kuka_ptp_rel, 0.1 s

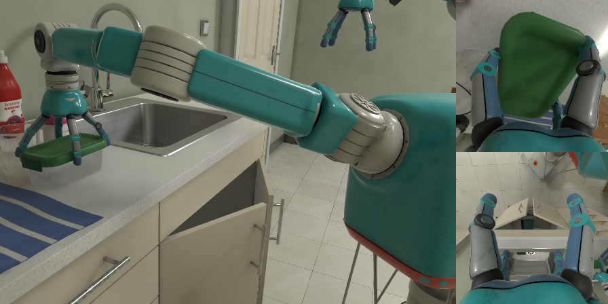R joints 148 20 -89 55 144 -104 -21, 347 69 1204, 0 0 -100, 0 100 0, 126, tips 0 -73 123, 72 0 123, 0 72 123, -72 0 123. L joints 114 103 -120 60 -69 90 -100, 353 724 969, -1 0 -100, 30 -96 0, 126, tips 0 82 118, 61 0 125, 0 -88 114, -60 0 127. Torso joints 337. Camera -448 692 1238, 88 -35 -33, -35 -93 6

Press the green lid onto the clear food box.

L: PTP_REL {A1 -0.40, A2 -0.02, A3 -0.10, A4 -0.01, A5 0.25, A6 -0.41, A7 -0.14}
